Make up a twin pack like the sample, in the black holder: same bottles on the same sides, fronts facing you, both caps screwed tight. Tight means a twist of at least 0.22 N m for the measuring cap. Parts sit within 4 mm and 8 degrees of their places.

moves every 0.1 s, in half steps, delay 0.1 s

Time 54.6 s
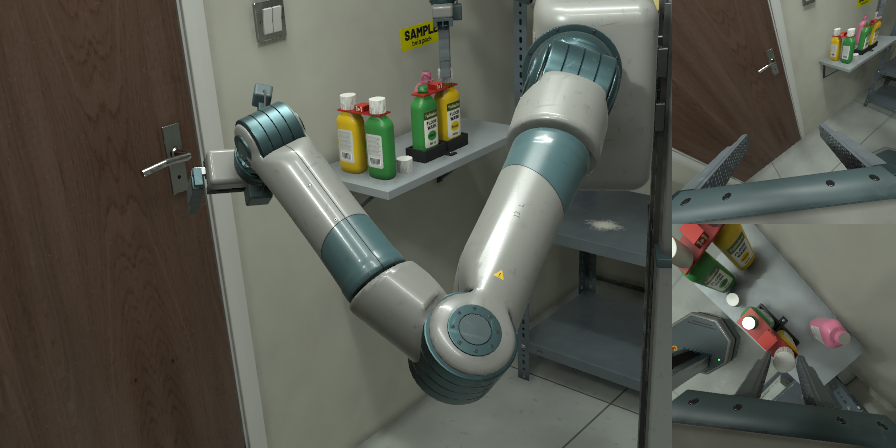C522 R559624780500600500504500600046e635584754 L453612554471558576595511528128e522623454

R502498499500356500500
R502498499500354500500
R503498498500354500500
R503498498499354498500e498494501
R502498496499354498500
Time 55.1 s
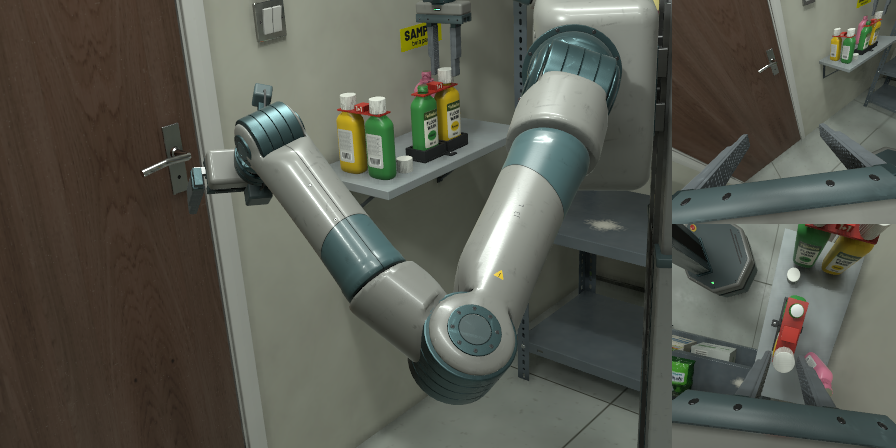C522 R559624780500600500416499555046e635585754 L453612554471558576595511528128e522623454

R501498497500354500500
R501498497500354500500
R502498499500354500500
R502498499502356499500e498494501
R502496499502362499500
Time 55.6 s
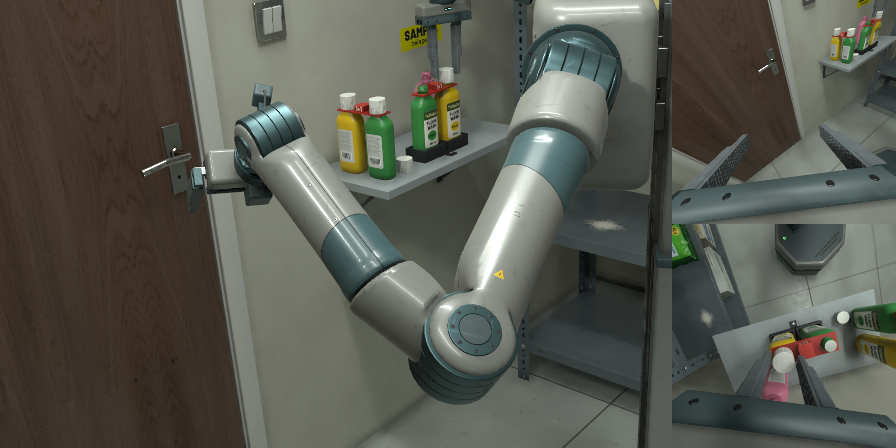C522 R559624780500600500410500456046e635584754 L453612554471558576595511528128e522623454

R502496499500400500500
R502498499500444500500
hold
hold
hold
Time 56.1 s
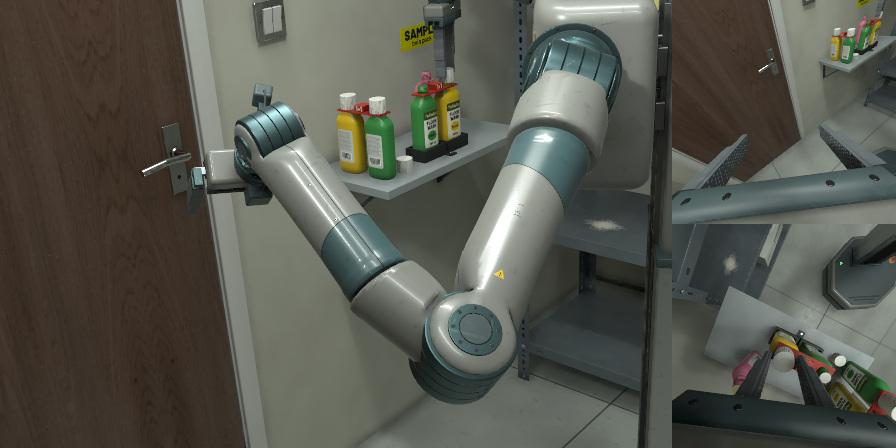C522 R559624780500600500455500411046e635584754 L453612554471558576595511528128e522623454

hold
R502498496500500500460
R502498496500500500460
R501498497500500500462
hold
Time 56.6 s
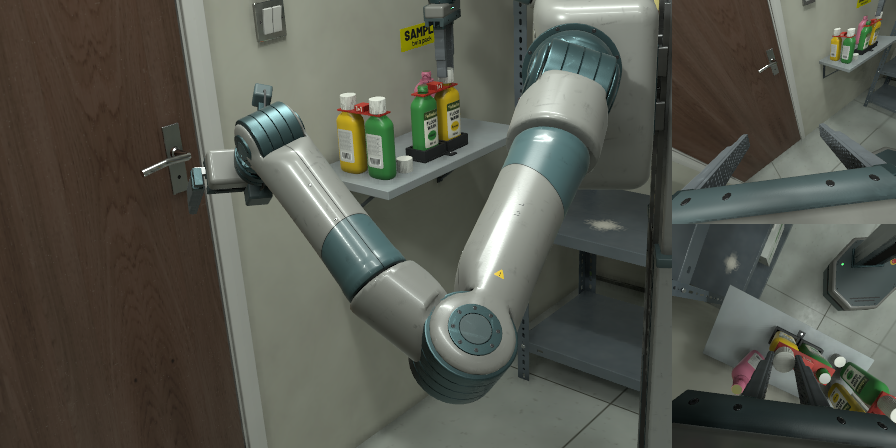C522 R559624780500600500455500410037e635584754 L453612554471558576595511528128e522623454

R502498499500524500500
R503498498500568500500
R503498498500608500500
R502498496500630500500e498496501
R501498497500638500500
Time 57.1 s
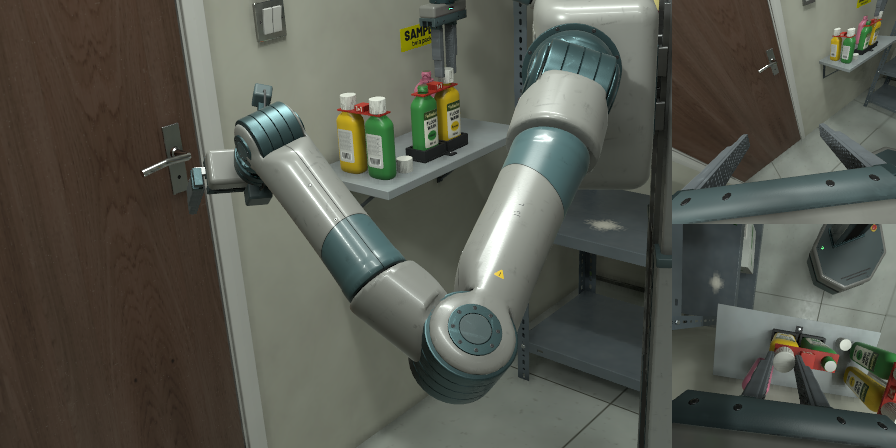C522 R559624780500600500425500434036e635584754 L453612554471558576595511528128e522623454

R501498497500642500500
R502498499500642500500
R502498499500642500500
R503498498500642500500e498496501
R502498496501642502500
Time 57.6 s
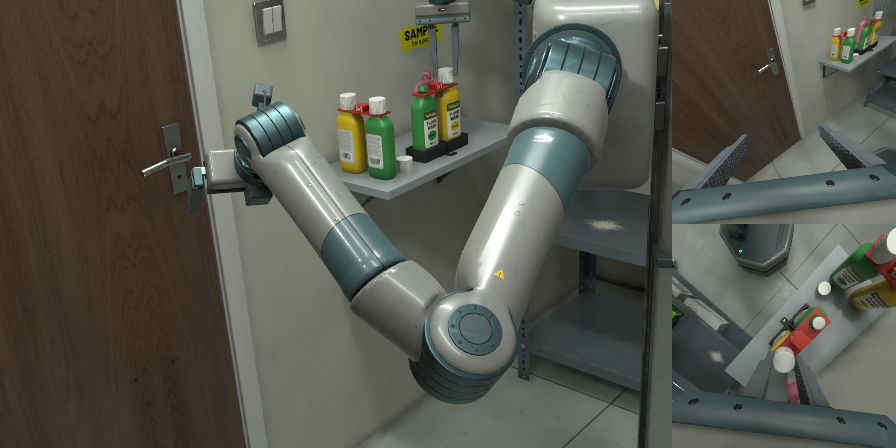C522 R559624780500600500404500528036e635584754 L453612554471558576595511528128e522623454

R502498496501644502500
R501498497500644500500
R502498499500642500500e497494502
R502498499500642500500
R501498497500642500500
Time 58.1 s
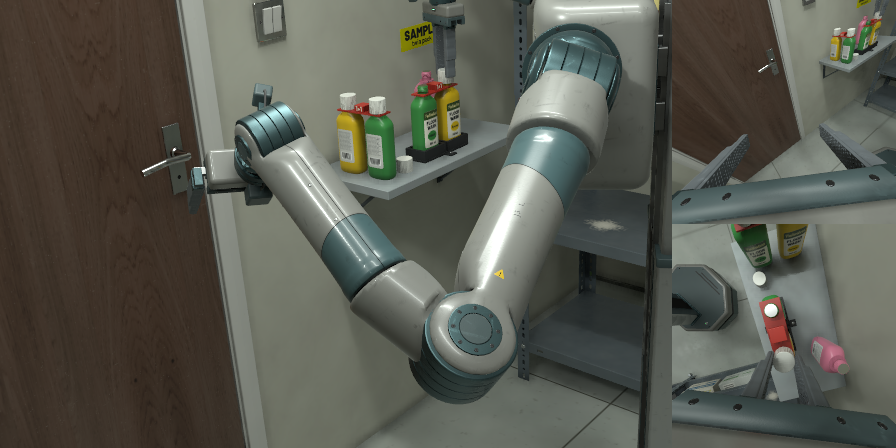C522 R559624780500600500473500596036e635584754 L453612554471558576595511528128e522623454

R502498496500642500500
R502498496500642500500
R503498498500644500500e498496501
R502498499500644500500
R501498497500644500500
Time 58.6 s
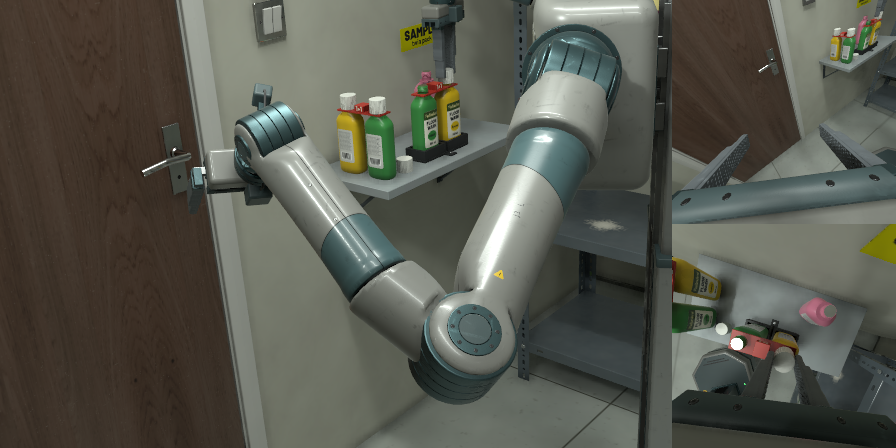C522 R559625780500600500567500574036e635585754 L453612554471558576595511528128e522623454

R501498497500642500500
R501498497500642500500
R503498498500642500500e498496501
R503498498500642500500
R502498496500642500500
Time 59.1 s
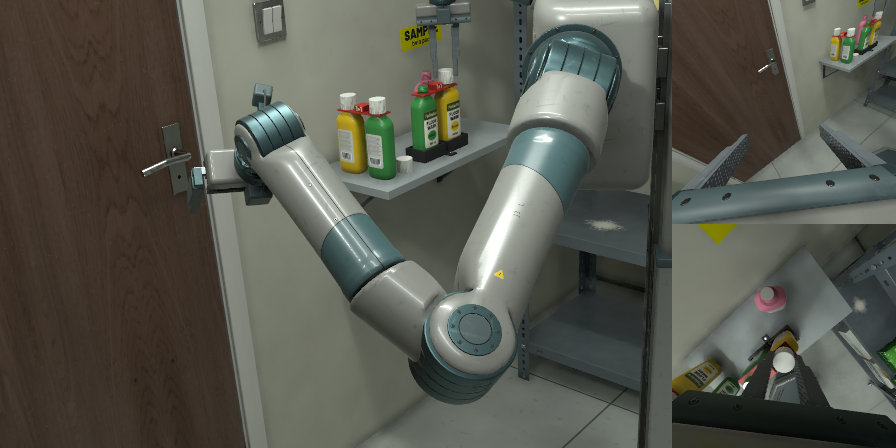C522 R559625780500600500598500482036e635585754 L453612554471558576595511528128e522623454

R501498497500644500500
R501498497500644500500e498496501
R501498497500642500500
R501498497500626500500
R502498499500596500500
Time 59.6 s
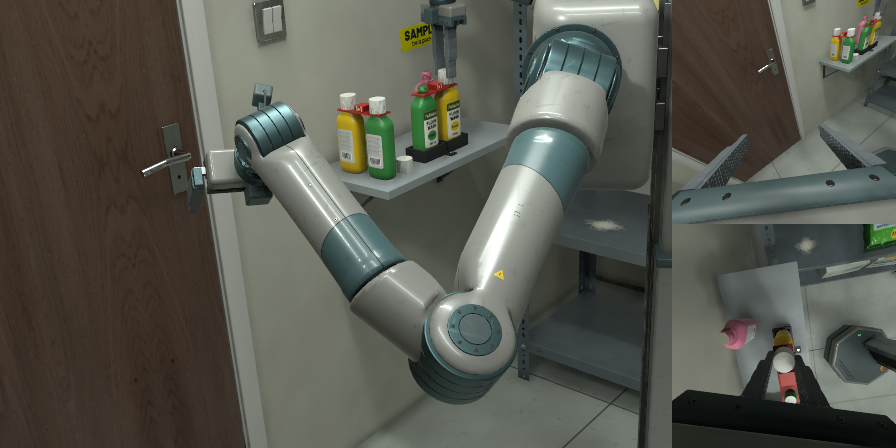C522 R559625780500600500537500407036e635585754 L453612554471558576595511528128e522623454

R503498498500560500510
R503498498500532500509
hold
hold
R501498497500476500500
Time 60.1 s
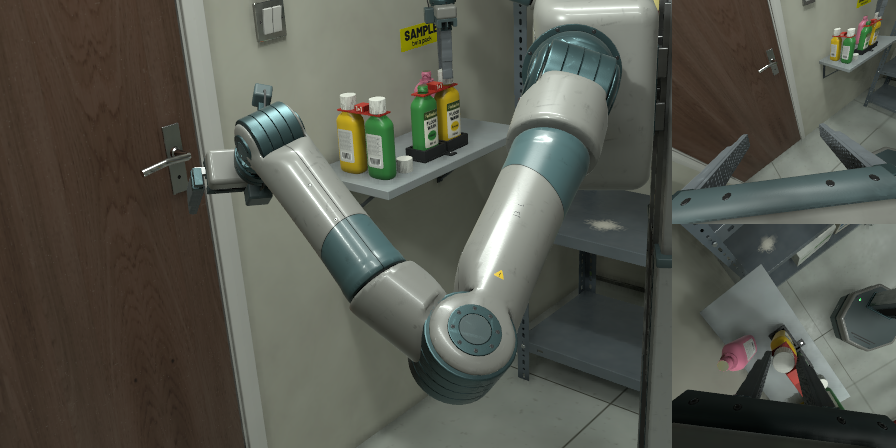C522 R559625780500600500502500400045e635585754 L453612554471558576595511528128e522623454

R501498497500430500500
R501498497500390500500e498494501
R502496499500368500500
R502496499500358500500
R502498499500356500500
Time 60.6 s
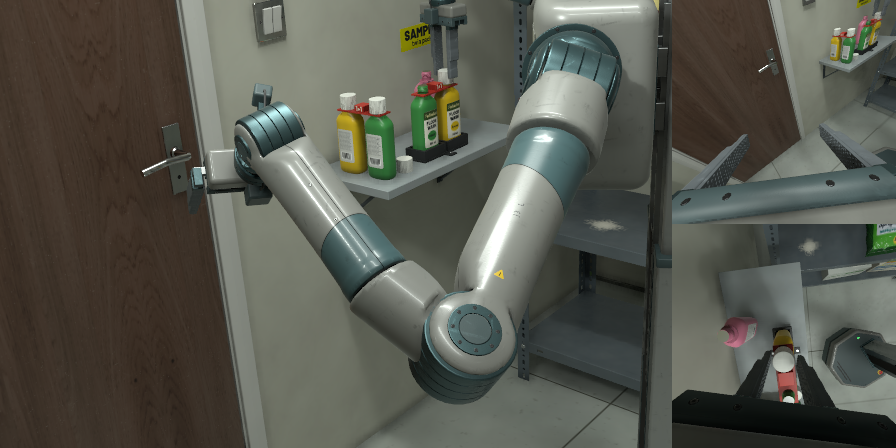C522 R559625780500600500558500418045e635585754 L453612554471558576595511528128e522623454

R502498499500354500500e498496501
R502498499500354500500
R502498499500354500500
R501498497500354500500
R502498496500356500500e504494500
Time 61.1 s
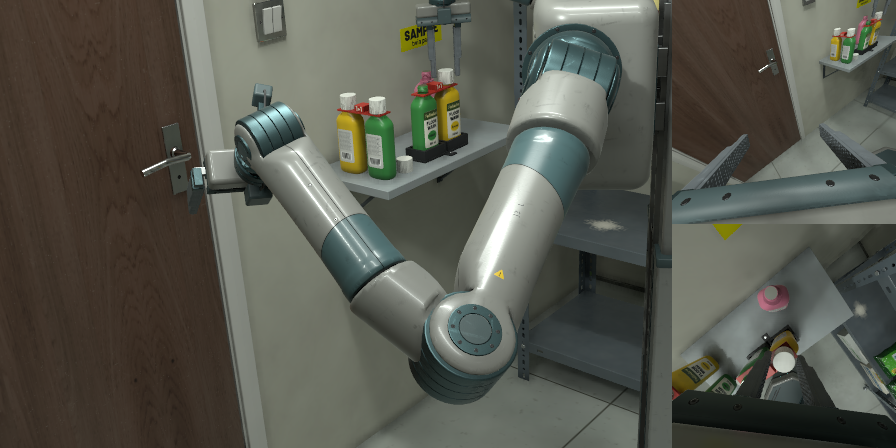C522 R559625780500600500600500508045e635584754 L453612554471558576595511528128e522623454

R502498496500356500500
R502498499500354500500
R502496499500354500500
R502496499500354500500
R502498499500354500500
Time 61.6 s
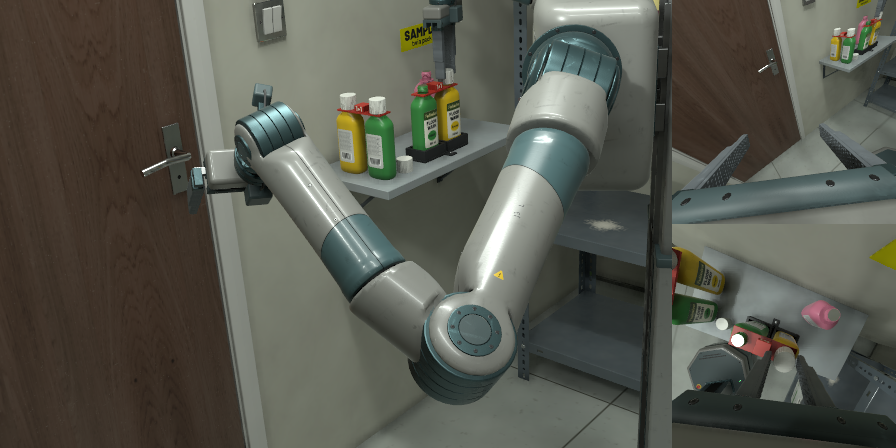C522 R559625780500600500544500590045e635584754 L453612554471558576595511528128e522623454

R502498499500354500500
R502498499500354500500
R501498497500356500500e498494501
R502498496500356500500
R502498496499354498500
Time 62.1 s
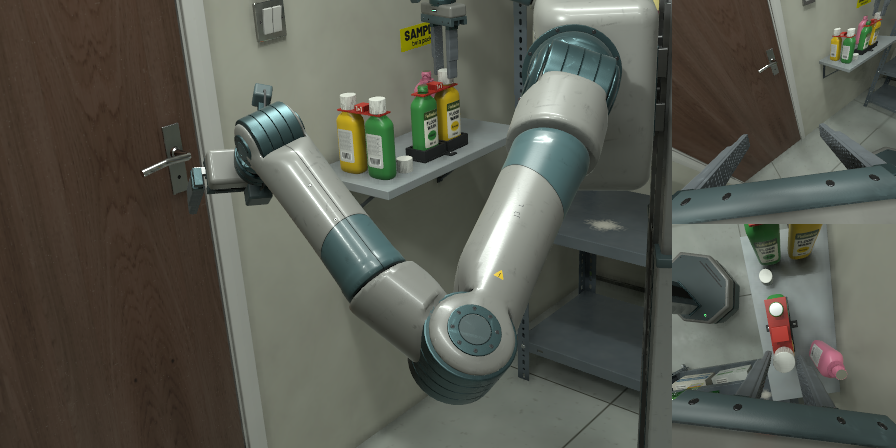C522 R559625780500600500445500584045e635585754 L453612554471558576595511528128e522623454

R502498499500354500500
R502498499500354500500
R502498499500356500500
R502498499500354500500e497492502
R502498499500354500500
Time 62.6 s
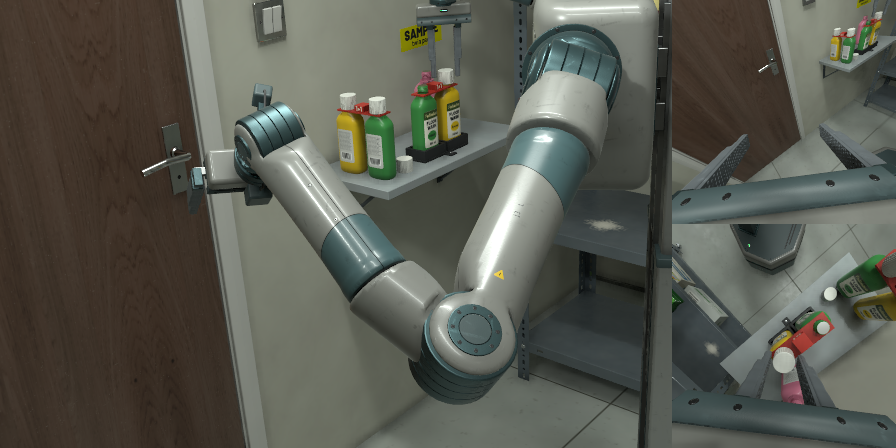C522 R559625780500600500400500496045e635585754 L453612554471558576595511528128e522623454

R502496499502354499500
R501496497502356499500
R501498497502380499500
R501498497500424500500
R503498498500464500500
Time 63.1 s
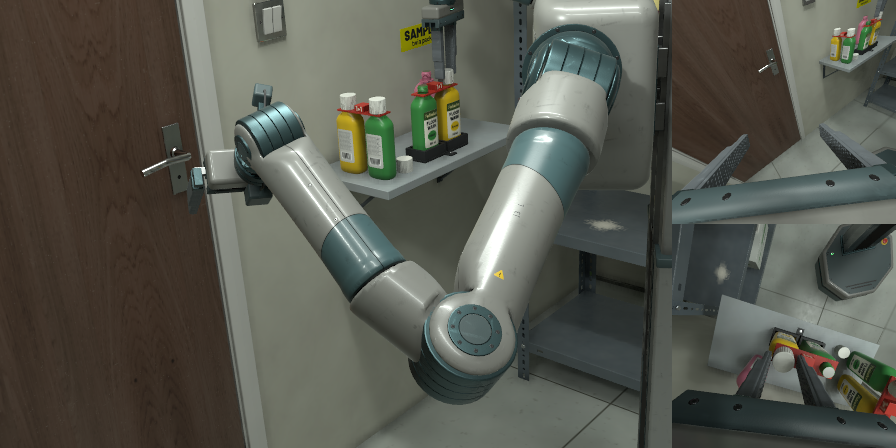C522 R559625780500600500446500416045e635584754 L453612554471558576595511528128e522623454

hold
hold
hold
R502498499500500500460
R501498497500500500460
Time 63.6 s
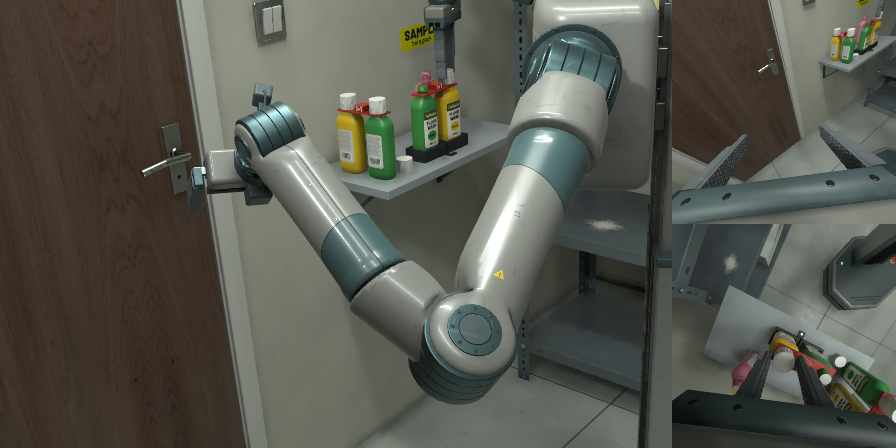C522 R559625780500600500455500411043e635585754 L453612554471558576595511528128e522623454

R501498497500500500490
R501498497500500500490
R502498499500506500490
R502498499500544500500
R502498499500588500500
R502498499500622500500e498494501
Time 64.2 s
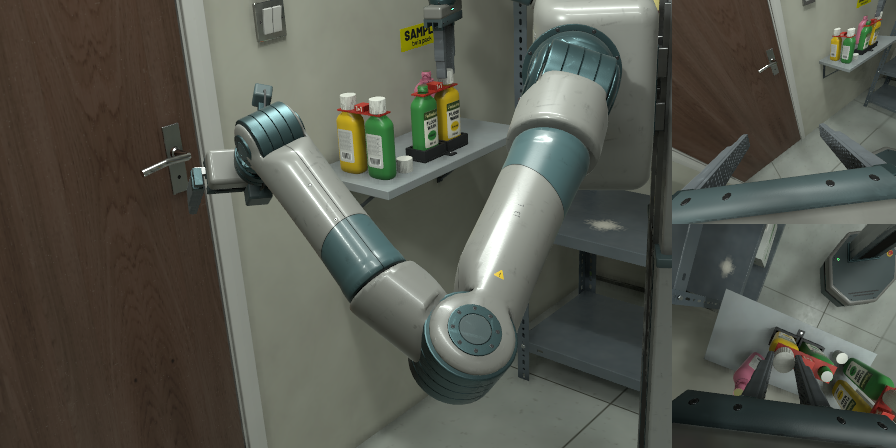C522 R559625780500600500444500417036e635584754 L453612554471558576595511528128e522623454

R502498499500636500500
R501498497500640500500
R502498496500642500500
R502498496500642500500
R503498498500642500500e498496501
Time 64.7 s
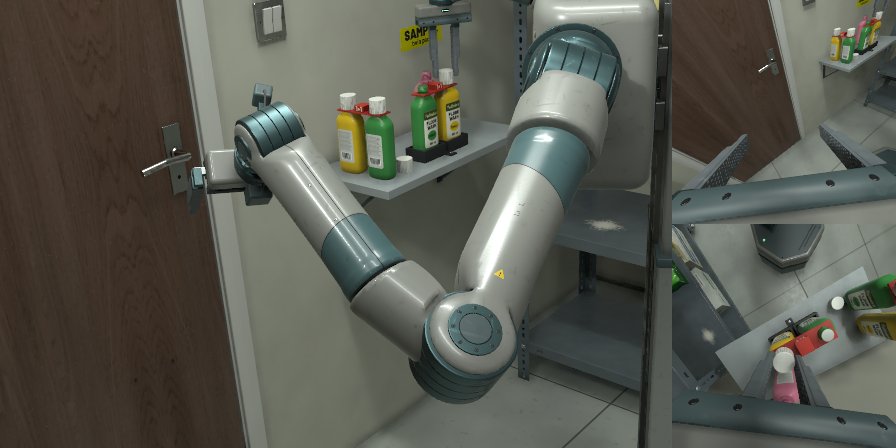C522 R559625780500600500400500498036e635584754 L453612554471558576595511528128e522623454

R503498498500642500500
R503498498500642500500
R503498498500644500500
R503498498500644500500
R502498496500644500500e497494502
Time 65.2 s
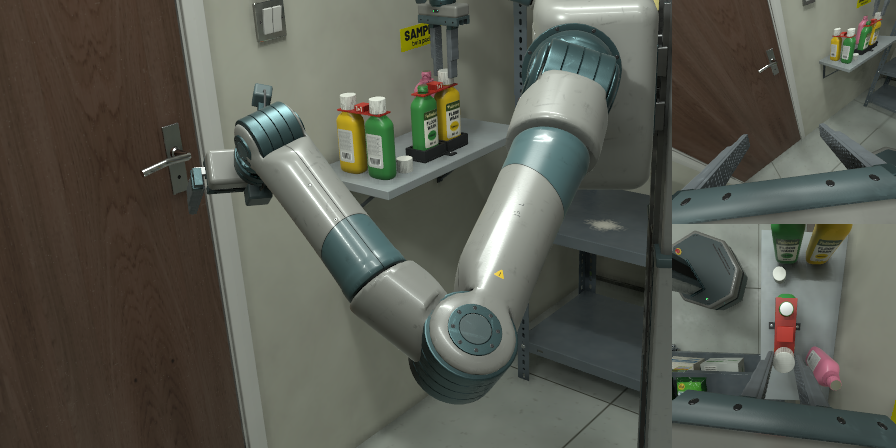C522 R559625780500600500446500584036e635585754 L453612554471558576595511528128e522623454

R502498496500642500500
R502498496500642500500
R503498498500642500500
R502498499500642500500
R502498499500642500500e497492502
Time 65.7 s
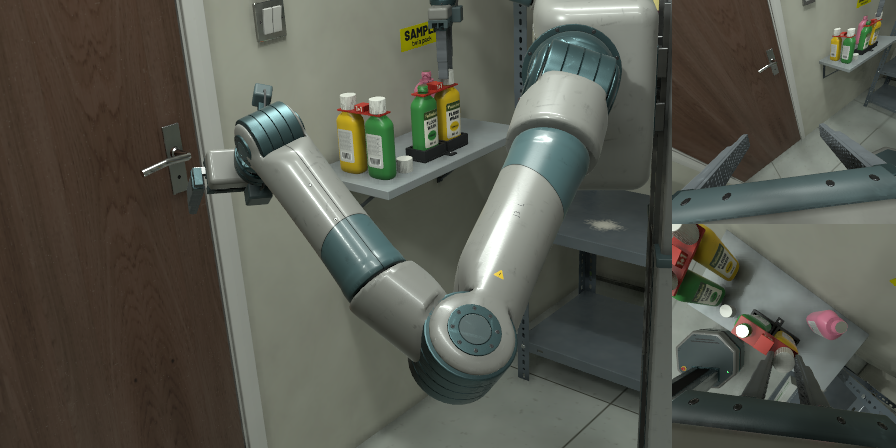C522 R559625780500600501542500591036e635585754 L453612554471558576595511528128e522623454

R502498496500642500500
R502498496500644500500
R502498496500644500500
R502500499498642501500
R502500499498642501500e497492502
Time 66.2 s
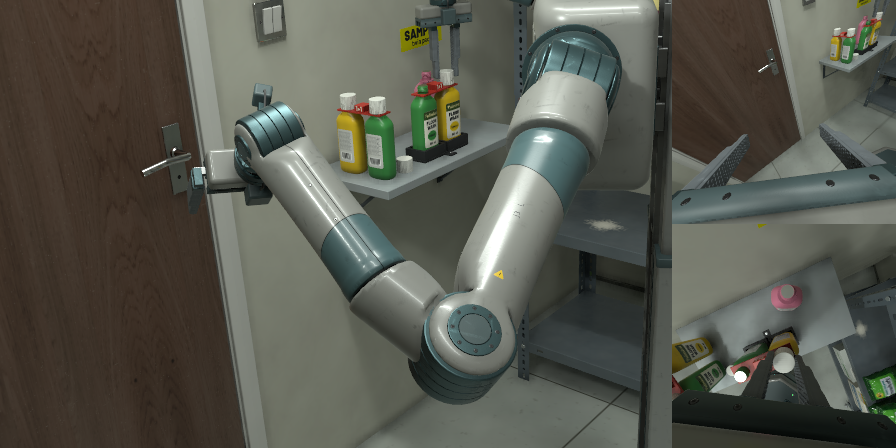C522 R559625780500600501599500512036e635585754 L453612554471558576595511528128e522623454

R502500499498642501500
R502498496500642500500
R502498496500644500500
R501498497500644500500
R501500497500638500500
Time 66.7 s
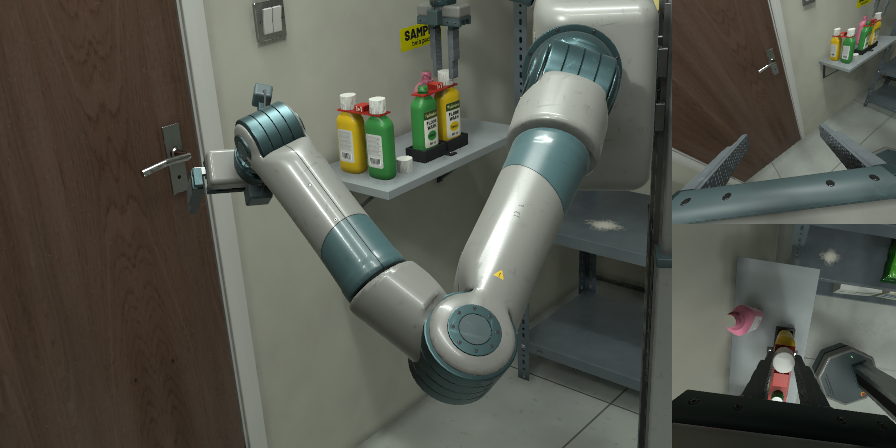C522 R559625780500600501563501422036e636585754 L453612554471558576595511528128e522623454

R501498497500610500500
R502498499500578500510
R503498498498544501509
hold
R503498498500508500500
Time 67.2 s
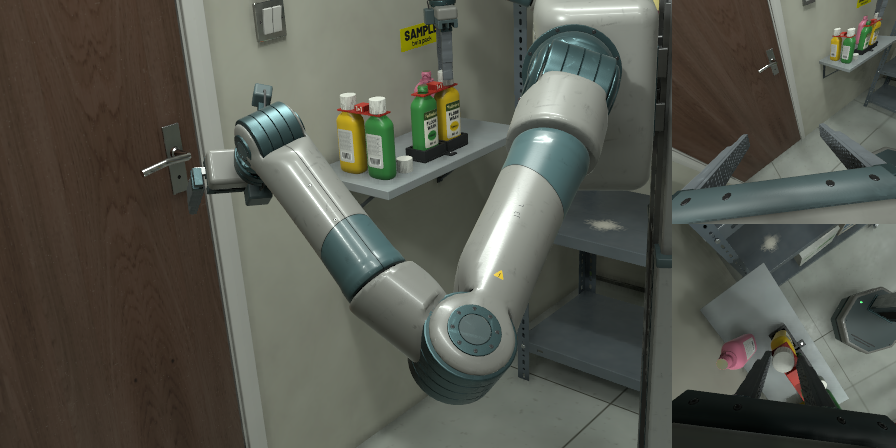C522 R559625780500600500504500400045e635585754 L453612554471558576595511528128e522623454

R502498499500496500500
R501498497500456500500e498492501
R501498497500412500500
R501498497500380500500
R502498499500366500500
